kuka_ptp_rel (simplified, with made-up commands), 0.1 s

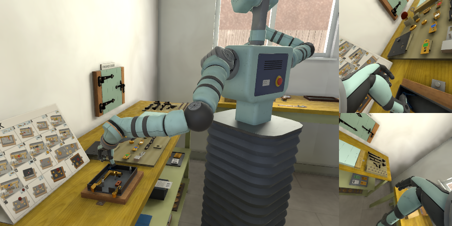R joints -13 98 42 114 122 -94 55, 366 -422 416, 0 0 -100, 100 0 0, 81, tips 13 -10 103, 18 89 104, 3 90 105. L joints -40 49 31 91 94 -53 -16, 180 636 32, -1 -1 -100, -98 -18 1, 30, tips 15 -8 92, 13 -67 91, 5 -36 62. Torso joints 390. Base. Camera -632 953 478, 77 -59 -27, -60 -80 2

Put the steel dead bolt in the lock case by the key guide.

R: PTP_REL {A1 0.02, A2 0.17, A3 -0.08, A4 0.04, A5 -0.01, A6 0.13, A7 0.08}
L: PTP_REL {A1 -0.23, A2 0.38, A3 0.25, A4 0.27, A5 0.23, A6 -0.23, A7 0.47}
L: GRIP(28.4)
L: SET_thumb({thumb_x -0.5, thumb_y -1.9, thumb_z -0.7})
